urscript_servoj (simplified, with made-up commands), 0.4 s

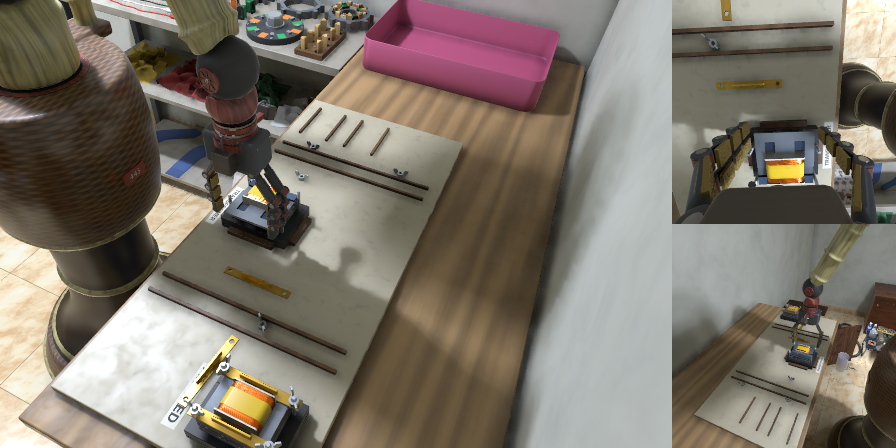R joints 6 15 36 103 0 25 84, 509 -51 80, 0 0 -100, -100 0 0, 106. Torso joints 260. Base. Camera 875 -547 692, -26 64 -72, 91 41 4
servoj([0.1102, 0.2656, 0.6323, 1.7959, 0.0084, 0.4405, 1.4576])
rq_move(51)
set_torso([0.260])
set_base([0.000, 0.000, 0.0000])

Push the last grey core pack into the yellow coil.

servoj([0.1323, 0.2905, 0.6304, 1.7714, 0.0089, 0.4423, 1.4351])
set_base([0.000, 0.000, 0.0002])
